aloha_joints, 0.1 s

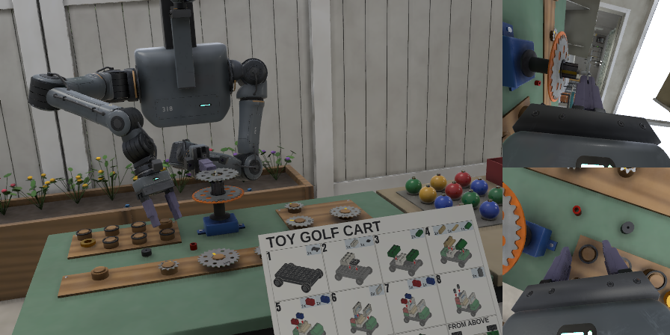R joints 99 36 -111 96 -48 -9 -61, 607 -133 58, 41 24 -88, 50 -86 0, 59. L joints 14 -6 -60 105 75 -17 -114, 534 6 158, 98 17 0, 0 0 100, 1. Torso joints 340. Base. Camera 1991 -170 581, -94 19 -28, 21 97 -6
[0.246, -0.102, -1.043, 1.839, 1.316, -0.303, -1.984, 0.02, 1.724, 0.633, -1.941, 1.684, -0.846, -0.150, -1.071, 0.63, 0.340, 0.000, 0.000, 0.000]

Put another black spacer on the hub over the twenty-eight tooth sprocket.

[0.202, -0.116, -1.008, 1.832, 1.262, -0.265, -1.973, 0.00, 1.725, 0.630, -1.940, 1.685, -0.849, -0.157, -1.065, 0.63, 0.340, 0.000, 0.000, 0.000]
